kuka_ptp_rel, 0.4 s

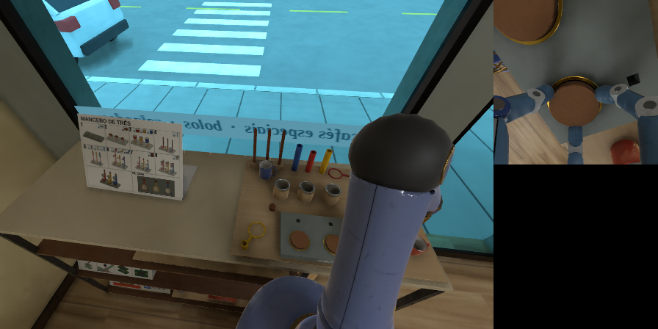R joints -16 24 -57 130 31 41 -9, 337 -192 58, 0 0 -100, 59 -81 0, 52, tips 0 -36 146, 29 16 146, -29 16 146. Torso joints 573. Base. Camera 20 161 699, 69 9 -71, 12 -99 0

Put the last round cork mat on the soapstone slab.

GRIP(59.7)
SET_thumb({thumb_x 0.0, thumb_y -7.2, thumb_z 0.9})
SET_index({index_x 7.8, index_y 4.9, index_z 0.9})
SET_middle({middle_x -7.0, middle_y 5.0, middle_z 1.1})
